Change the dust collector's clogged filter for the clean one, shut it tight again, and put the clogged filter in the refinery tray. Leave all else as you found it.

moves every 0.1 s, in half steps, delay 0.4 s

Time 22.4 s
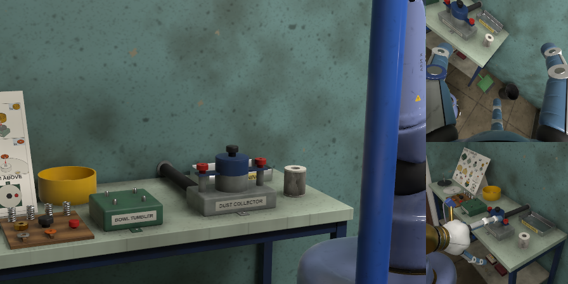C513 R613558621446549568579502561142t500418647i571541647m429541647e577500544

hold
R500496500t500506500i495497500m505497500
R500492500t500512500i490494500m510494500
R500492500t500511500i490494500m510494500
Rt500509499i491495499m509495499
Rt500506500i491495500m509495500
Rt500505500i490495500m510495500
Rt500506500i490494500m510494500
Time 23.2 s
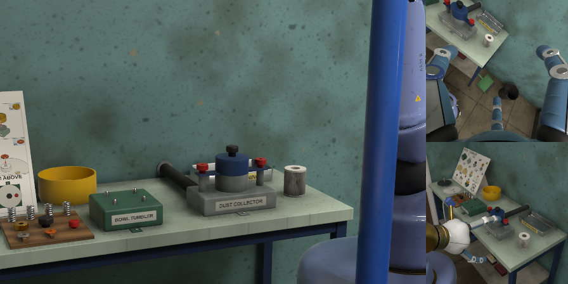C513 R613557621446549568579502561129t500427647i563536647m437536647e577500544

Rt500507500i490494500m510494500
Rt500508500i490494500m510494500
Rt500508500i490494500m510494500
Rt500508500i490494500m510494500 B501500500
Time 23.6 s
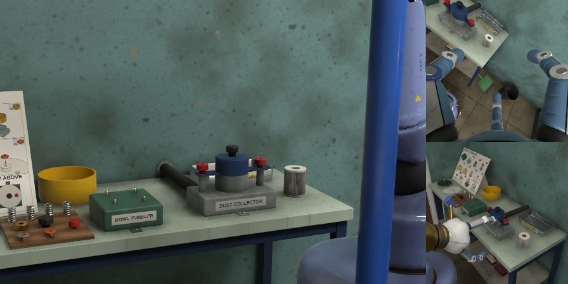C513 R613556621446549568579502561106t500436647i551530647m449530647e577500544

Rt500508500i490494500m510494500 B507502500
Rt500508500i489494500m511494500 B518506500
Rt500511500i489494500m511494500 B530509500
Rt500512500i490494500m510494500 B537512500
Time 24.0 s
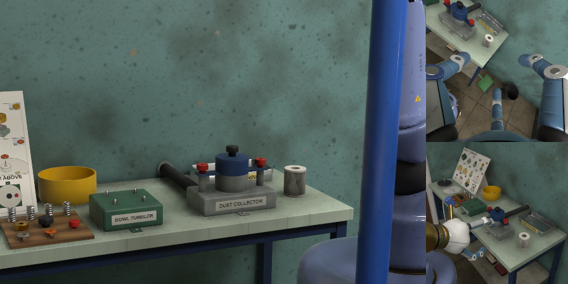C513 R613556621446549568579502561081t500446647i539523647m461523647e577500544

Rt500512500i495497500m505497500 B540513499
Rt500512500i496498500m504498500 B540512499
Rt500506499i498499499m502499499 B535511500
Rt500512496i482490492m518490492 B526508500
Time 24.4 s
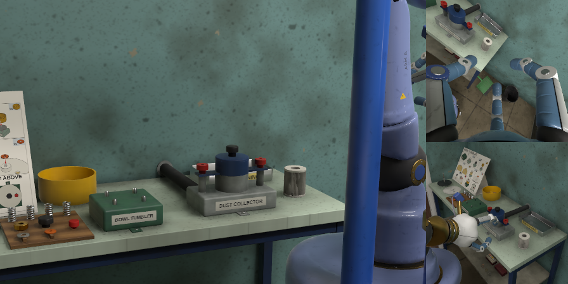C513 R607556628446549568579502561054t500458647i527516647m473516647e572500550

Rt500503500i499499500m501500500 B515504500
Rt500502501
Rt500504499i498499499m502499499
Rt500501501i504502501m496502501
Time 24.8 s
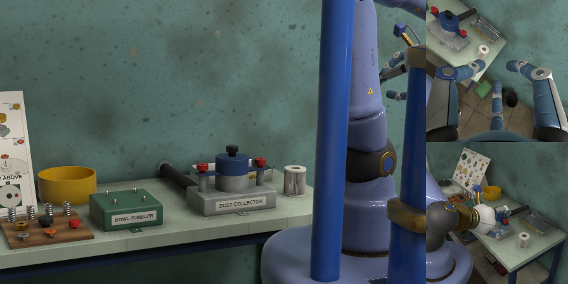C513 R597557642446549568579502561037t500470646i521512646m479512646e561500563

hold
hold
hold
R498500502
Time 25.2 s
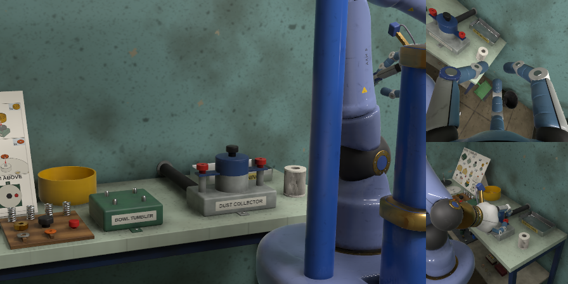C513 R595556643446549568579502561025t500477645i516509645m484510645e559500567

R494504505494496501500
R485508511486490501500
R474514518478486502500e524496504
R464518525472480502500e534496505
R453522532464476499500e539494513
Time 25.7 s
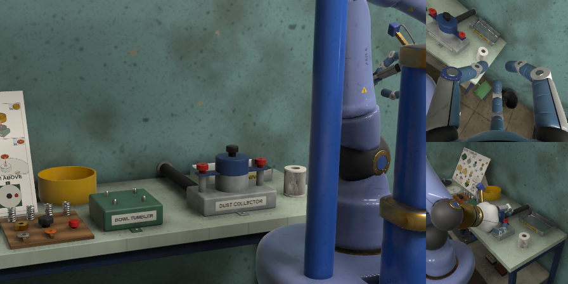C513 R595556643446549568579502561034t500475647i521512646m479513646e559500567

R445526537460474493500e538494523
R434528538457474486500e537494531
R426528542458474480500e533496539
R416526543462474477500e526498544
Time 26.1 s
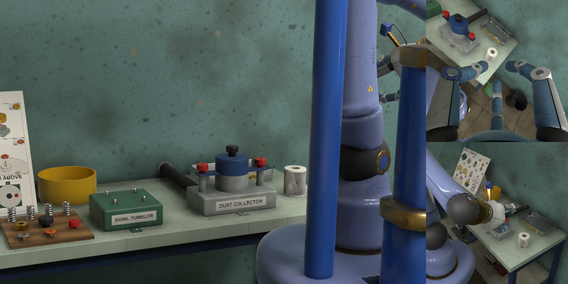C513 R590560646439558554572513568034t500475647i521512646m479513646e564500568

R408522542468476471500e518500550
R402520540477478468500
R399516535485482469500
R399514531490484471500
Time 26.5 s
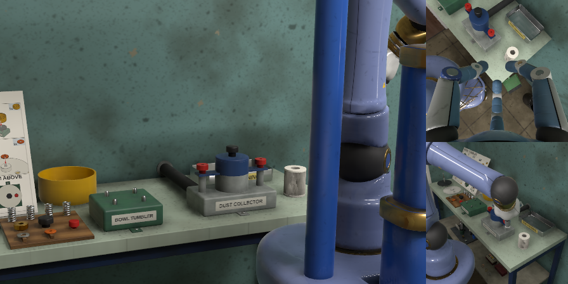C513 R576566654438576520560530574034t500475647i521512646m479513646e572498575

R402510524496486474500
R410508516500488478500
R425504508501492484500
R445502505503494490500e481502512
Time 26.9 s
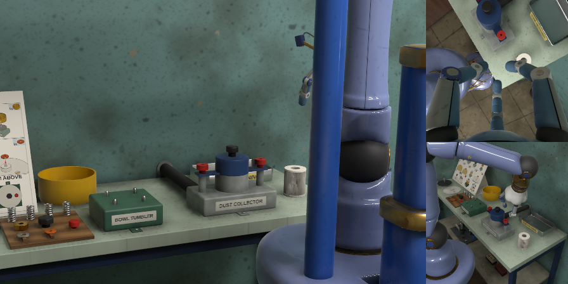C513 R556571662456590494554532578034t500475647i521512646m479513646e574499586

R468500503
R486500499502498498500
R498500500
hold
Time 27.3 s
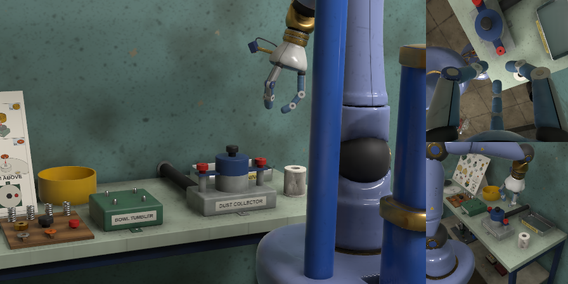C513 R537573665473596489552524582034t500475647i521512646m479513646e571500593

R500500500
R502500500500502500500
R500500500496518500500
R500500498490536497500
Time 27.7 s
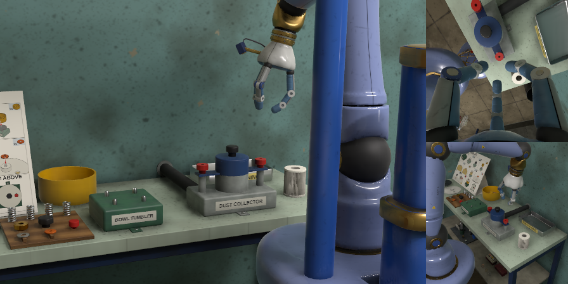C513 R533573666476596490551522583034t500475647i521512646m479513646e569500594

R498500498486552495500
R498502498484562495500
R498502498483566492500
R500502498483568492500
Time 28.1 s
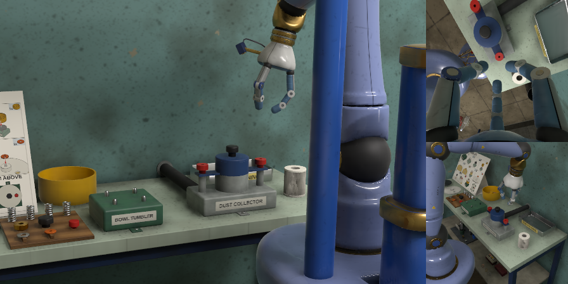C513 R533574666475596490555522580034t500475647i521512646m479513646e569500594

R498504500483568492500
R498506498482568494500
R498508498482568494500
R498508498483568492500
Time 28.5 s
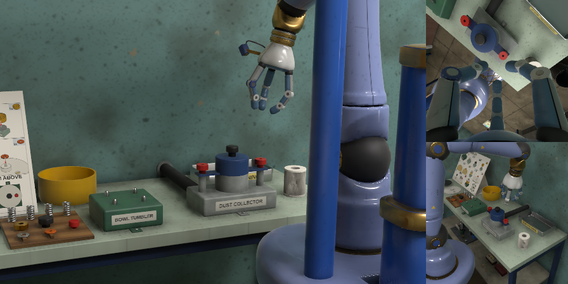C513 R533574665476596490584526547034t500475647i521512646m479513646e569500594

R498510500483568492500
R498514500483568492500
R498516498482568494500
R498518498482568494500
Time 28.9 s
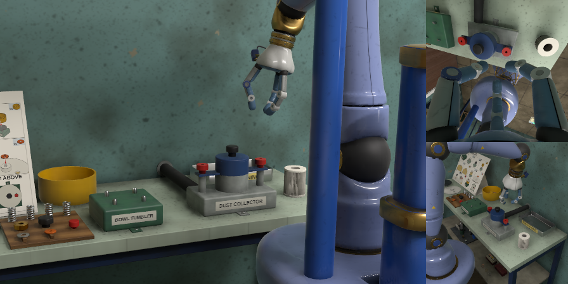C513 R532575665475596490597525496034t500475647i521512646m479513646e569500594

R498522498483566492500
R498528498483566492500
R498536498483568492500
R500542498485566493500
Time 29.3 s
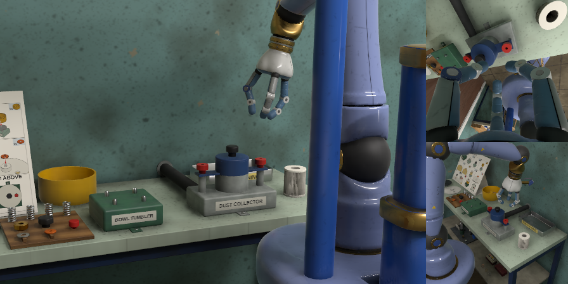C513 R532578665475596489583516447034t500475647i521512646m479513646e568500594

R500544500486550495500
R500540500490532497500e473504508
R498536500494524497500e454506502
R496534498496522498500e450508498
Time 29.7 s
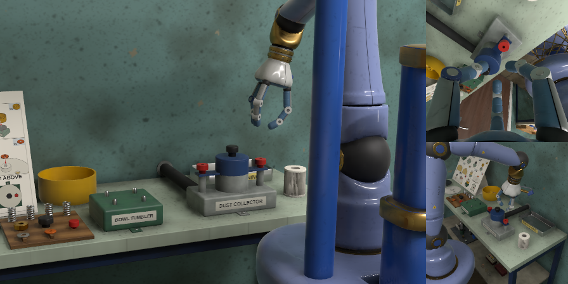C513 R532584664475596489547502412034t500475647i521512646m479513646e568500595

R500542500496518498500e455510506
R502554502498512498500e463510515
R500552502
R500540500500502500500t500503500i499500500m501499500
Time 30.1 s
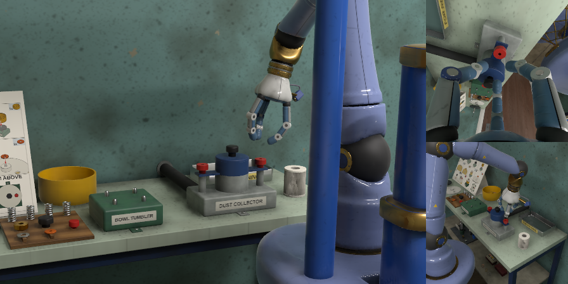C513 R531593664475596489520494402034t500475647i521512646m479513646e562501597

R502522500t500506500i496498500m504497500
hold
Rt500504500i496498500m503498501
Rt500502499i497498499m501499499
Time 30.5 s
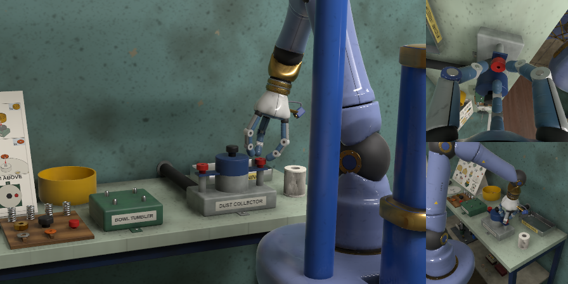C513 R531603664475596489510492401034t500475647i521512646m479513646e554503600

Rt500505497i493496497m505497497
R498500500500498500500t500506497i492495496m506496496
R498500500510462503500
R500498500523416508500
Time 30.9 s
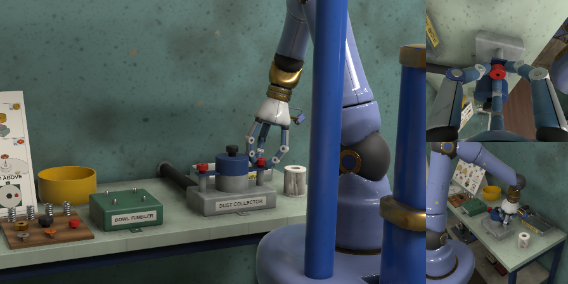C513 R532606664475596489510492401026t500480647i519511647m482510647e553504601

R500498500529390513500t500506497i492494496m507497497
R500498500531384513500t500507497i491492495m508497496
R498498502531384513500m509497496
R498498502531384513500t500507497
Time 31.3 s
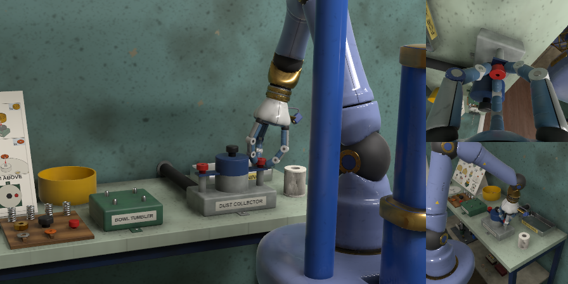C513 R532606664476596489529497404024t500481646i518512646m483509645e553504601

R498498502531384513500
R498498502531384513500i492490495
R498500502529384513500
R498500502529384513500
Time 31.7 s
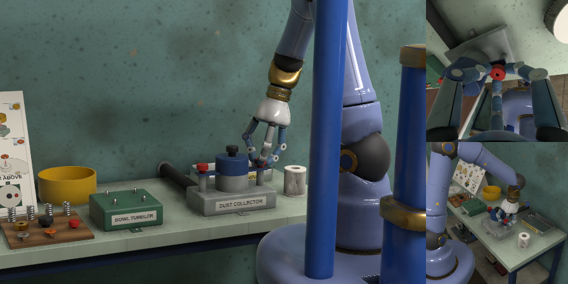C513 R532606664476596490590518461023t500482646i517512646m484509645e556503601

R498500502531384513500
R500500500531382515500t500507497i493496497m510499497
R500502502531382513500
R498502502531384513500
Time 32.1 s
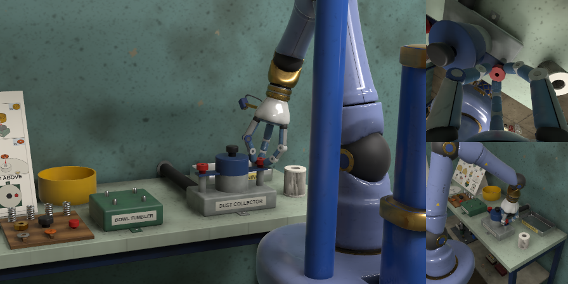C513 R532606664476596489585526546022t500482646i517510645m483509645e559503602

R498500502529384513500
R498502502529384513500
R498502502529384513500i492498497m511499497
R498502502531384513500
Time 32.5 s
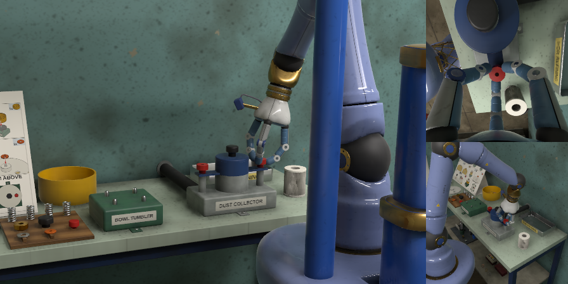C513 R532606664476597490515514598022t500482646i517508645m482508644e561502602

R498502504531384513500
R498502504529384513500
R496504504529384513500i492499497m511496496
R496504504531384513500
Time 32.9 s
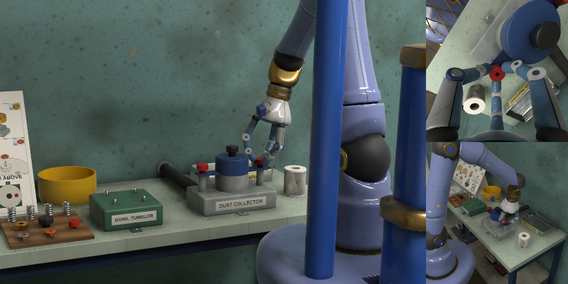C513 R532606664476596489435492575022t500482646i517508645m482509645e563502603

R496504502531384513500
R494504501531384513500
R494504501529384513500i491499497m511494494
R494502499529386513500
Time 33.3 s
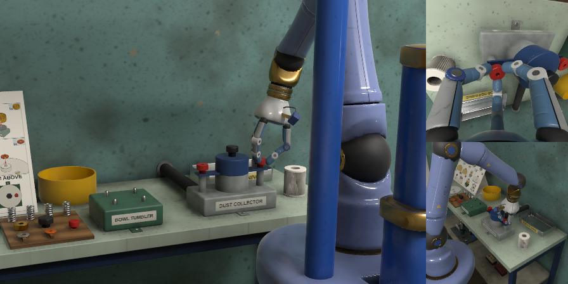C513 R532606664476596489403475497022t500483645i517508645m483511646e564502603

R494504499523412510500
R494504499513446507500
R494504499508466505500
R494504499508470505500
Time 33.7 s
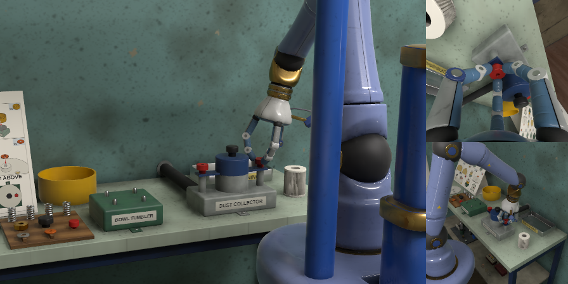C513 R532606664476597489443477421021t500483645i516509645m483511646e566502603

R494504499508470505500i492499498m511493494
R496504498508472503500
R496506498506472503500e519502508
R496506498506472503500e543504516
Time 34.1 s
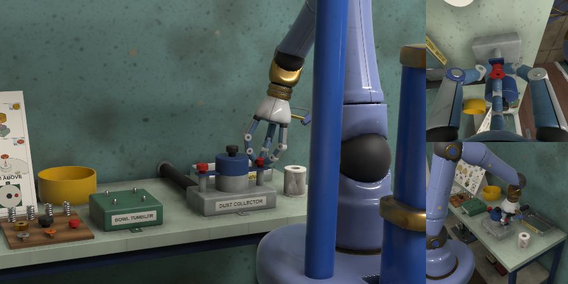C513 R532605664476596489481485403021t500482646i516509645m483510646e567502604

R496504500504482502500i493499498m510495495
hold
Rt499506497i494498498m512494494
hold
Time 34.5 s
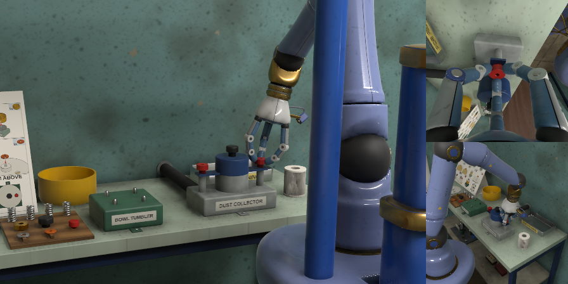C513 R532606664476596489503490401022t500482646i516510645m483509646e568502604

Rt499505498i495498498m510495495e508500503
Rt500502500i498499500m504498499
Rt500499500i500501500m499500500
Rt500499500i501501500m499501500
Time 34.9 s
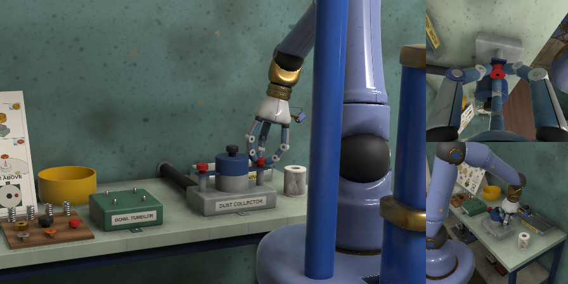C513 R532605664476596489508491401022t500482646i516510645m482510646e572503606

Rt500498500i501501500m498501500
Rt500498500i501501500m498501500
Rt500498500i501501500
hold
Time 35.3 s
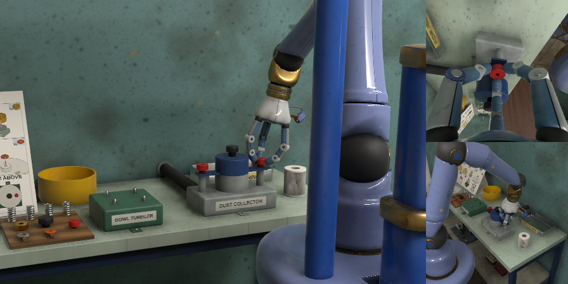C513 R532606664476596489509491401024t500481646i517510645m482510646e573503606

R500500500500506500500i500501500
R500496500490544497500
R500490500477588492500m498501501
R502488500471610487500m497501501
R502488500471616487500t500498500
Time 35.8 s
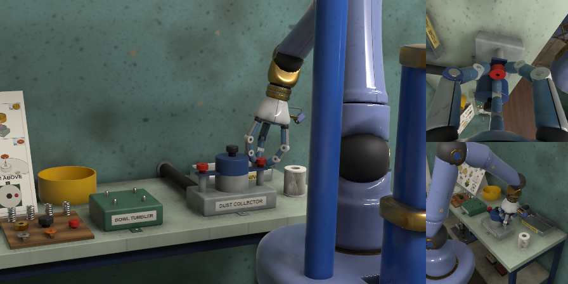C513 R531606664476596489508491401028t500478646i519512645m481511646e573503606

R502492500471616487500i501500501
R500496500469616487500t500498500i502500501
R500498500469616489500
R500500500471616489500
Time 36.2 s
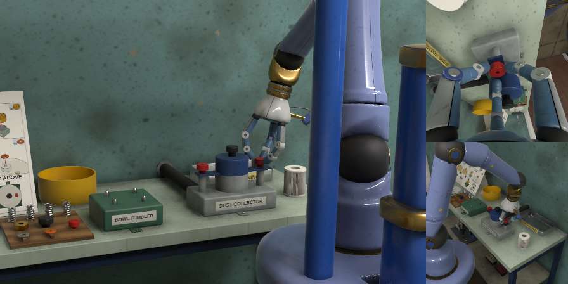C513 R532604664475596489456479413030t500478646i519512645m479512646e572502605

R500500500471616487500
R500500500469616487500
R500500500471616489500
R500500500471616489500
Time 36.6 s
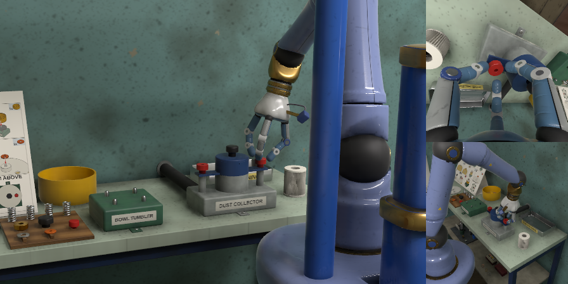C513 R532603664475596489405474483033t500476646i521512646m478512647e570502604

R500500500469616487500
R500500500469616487500t500499500
R500500500471616487500
R500498500471616489500
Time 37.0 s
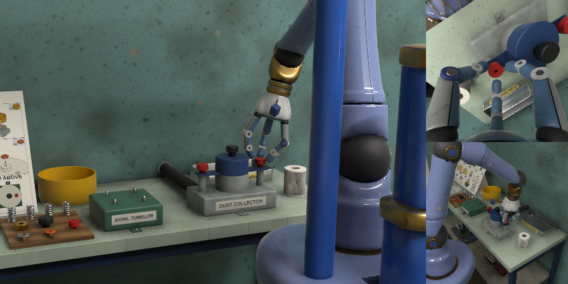C513 R532603664475596490425488565033t500476646i521512646m478512647e569502603

R502500500471616489500
R502500500471616487500
R500500500471616487500
R498500500471616489500
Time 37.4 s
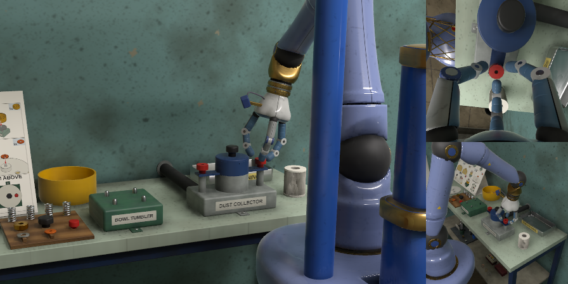C513 R532603664476596489502511599033t500475646i521512646m478512647e568502603

R500500500469616489500
R500498500469616487500
R500498500471616487500
R500500498471616487500
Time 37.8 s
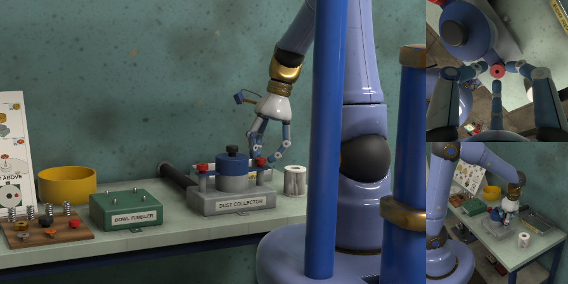C513 R532603664476596490577526559034t500475646i521512646m478512647e566502602

R500504498471616487500
R500506500471612489500
R500506500479584492500
R500506500486550495500
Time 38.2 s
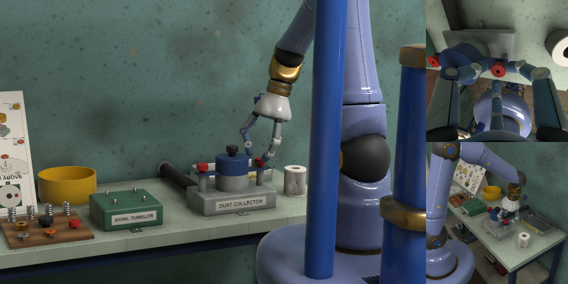C513 R532603664475596489594521474034t500475646i521512646m478512647e565502602

R498504500492532495500
R498504500492528497500
R500504500492526497500
R500504500492526497500
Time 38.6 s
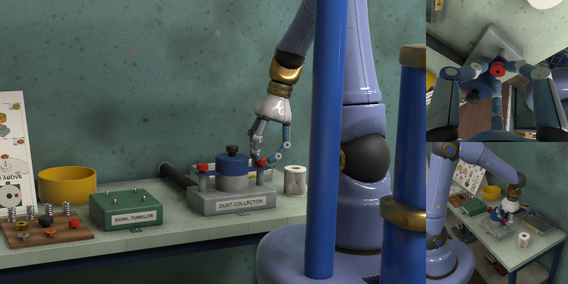C513 R532604664475596490550504413034t500475646i521512646m478512647e564502602

R500504500494528497500
R500504498492528497500m501500500e470502493
R498502500494520497500t500504500i497498500m504498500e459504490
hold
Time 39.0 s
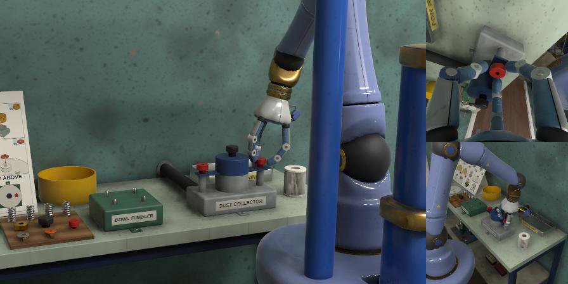C513 R532605664475596489529497404034t500475646i521512646m478512647e563502603

Rt500504500i497498500m503497500
Rt500504500i501501500
R500500500t500501500i498498499m502499499
Rt500504498i493496497m505497497
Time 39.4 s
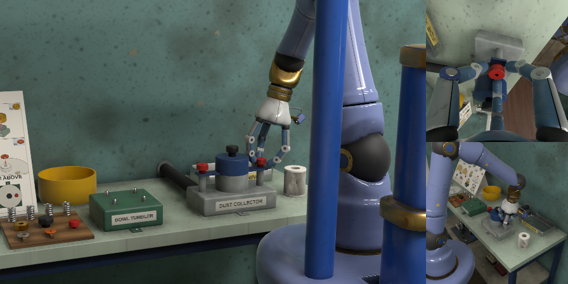C513 R532606664475596489510492401031t500476646i521512646m481512646e559503602

Rt500503498
Rt500504498i493496497m505497497
R500500500508470503500
R500500500519424508500m505497498
R500498500527394512500t500504498i494495497m507498497
R500498500531386513500t500505498i493493497m508498497
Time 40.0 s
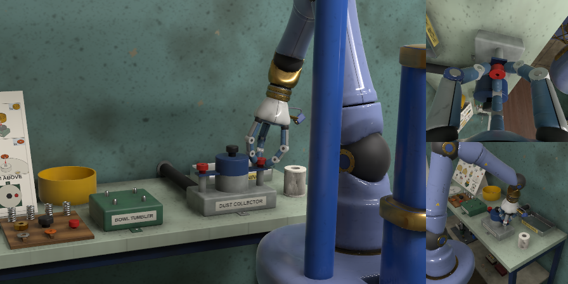C513 R532606664476596489510492401024t500479646i519511646m484509646e558503602

R500498502531384513500t500506498i493491497m509499497
R500500502531384513500i493490496m510499497
R500500502531384513500
R500500502531384513500m510499496
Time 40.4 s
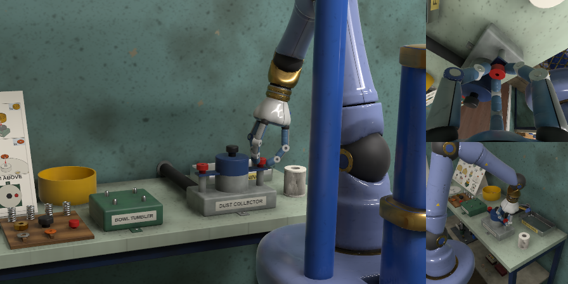C513 R532606664476596489562507422023t500480645i517513646m484508645e559503602

R500500502529384513500t500506497
R498500502529384513500m510500497
R498500504531384513500
R498500504531384513500
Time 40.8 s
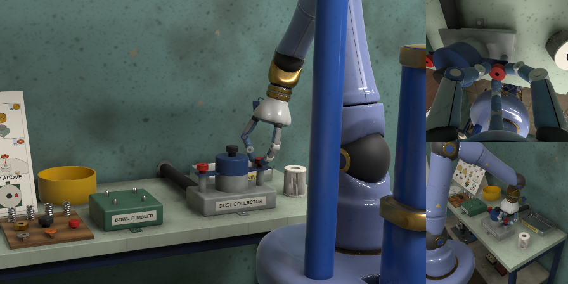C513 R532606664476596490597524500022t500481646i517512646m484507645e561503602

R496500502529384513500
R496500502529382513500
R496502502531382515500
R496502502531384515500i491494495m510501497
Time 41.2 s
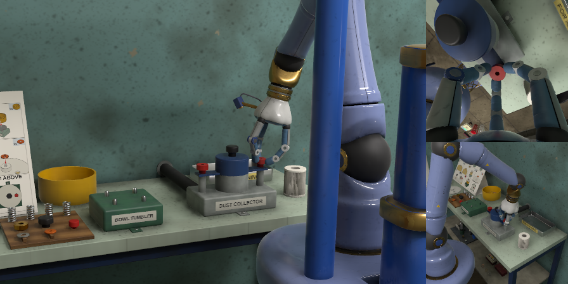C513 R532606664476597490559523577022t500481646i518510646m484507645e563502602

R496502500529384513500
R496502500529384513500
R494502499529384513500
R494502499529384513500
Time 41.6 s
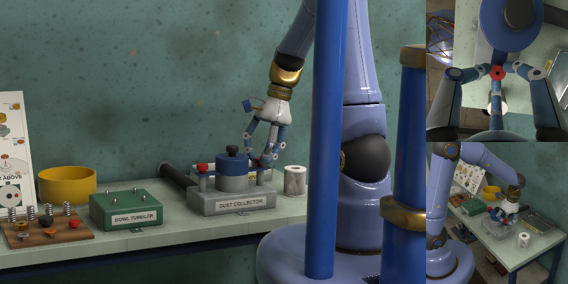C513 R532606664476596490477504597022t500481645i519509646m484507645e564502603

R496502498529384513500
R496504498529384513500
R496502498531384513500t500504499i490494495m512500496
R496502498531382513500
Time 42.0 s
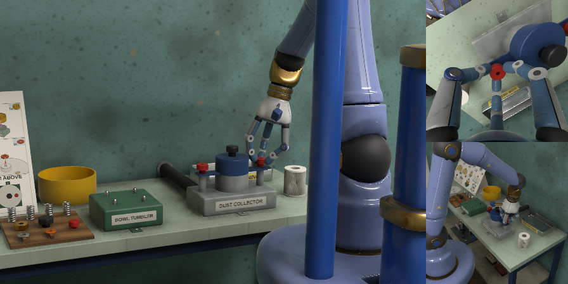C513 R532606664476596490412483544022t500482644i518509646m484508645e566502603

R496502498529382513500
R498504498529384513500
R498504498523406510500
R500504498516440505500i491495497m512498495
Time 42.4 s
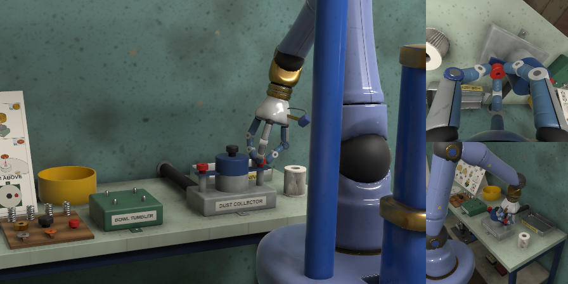C513 R532605664476596490413474458022t500482645i517510645m484510646e567502604

R500504498510464505500
R500504498508472505500
R500504498506472503500
R500504498506472503500i492496497m512497494
